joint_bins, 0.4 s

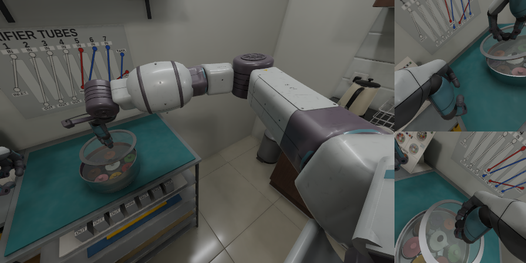R joints 118 40 -95 106 55 -70 70, 785 -72 999, 0 0 -100, 100 7 0, 20, tips 22 37 153, 33 78 154, 8 78 154. L joints 139 51 -123 107 72 -42 45, 771 200 1000, 0 0 -100, -94 35 0, 12, tips 24 -35 133, 26 -81 135, 9 -54 93. Torso joints 448. Base. Camera 198 -55 1416, 60 -50 -62, -64 -77 0

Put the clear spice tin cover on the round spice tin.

127 127 127 129 126 128 131 11 128 128 128 128 128 128 128 128 128 128 129 128 128 128 128 128 26 128 128 128 128 128 128 128 128 128 128 128 128 128
